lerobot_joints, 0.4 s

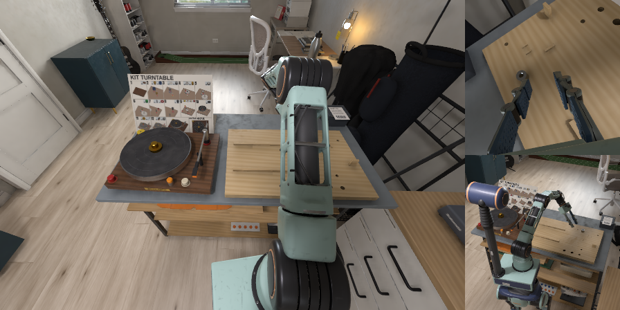R joints 13 53 3 66 -42 78 -55, 575 -283 118, -27 -58 -77, -88 47 -5, 44. Torso joints 355. Base. Camera -2 124 640, 66 -9 -74, -14 -99 0
{"j1.pos": 12.7, "j2.pos": 53.0, "j3.pos": 3.4, "j4.pos": 65.5, "j5.pos": -42.4, "j6.pos": 77.7, "j7.pos": -55.5, "grip.pos": 32, "t1.pos": 355.2, "forward.pos": 0.0, "left.pos": 0.0, "turn_left.pos": 0.0}

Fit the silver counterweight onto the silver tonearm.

{"j1.pos": 15.1, "j2.pos": 60.2, "j3.pos": 1.3, "j4.pos": 58.4, "j5.pos": -48.8, "j6.pos": 72.8, "j7.pos": -66.2, "grip.pos": 32, "t1.pos": 355.3, "forward.pos": -0.2, "left.pos": 0.2, "turn_left.pos": 0.0}
